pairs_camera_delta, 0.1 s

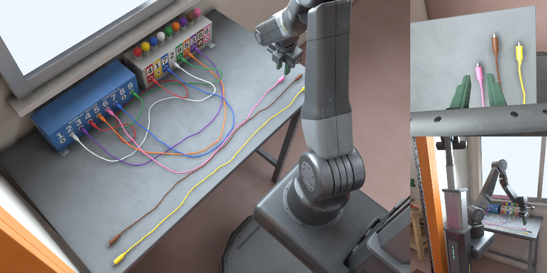R 265 -231 1319, 12 44 89, 68 61 -39, 24. Base. Camera 1847, 0 -54 -84

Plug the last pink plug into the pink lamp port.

position x=-1 y=+16 z=+20 rotation rx=-0.1 ry=-1.1 rz=-2.2
